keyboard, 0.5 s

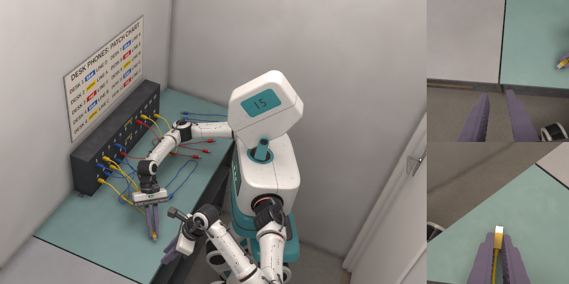R -65 1446 1071, 18 82 -55, -95 0 -30, 13. L -5 1258 842, -40 91 7, 16 0 99, 28. Camera 1472, 8 66 75, 99 -12 0

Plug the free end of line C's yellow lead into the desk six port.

R> a23 r57 w81 e27 x13
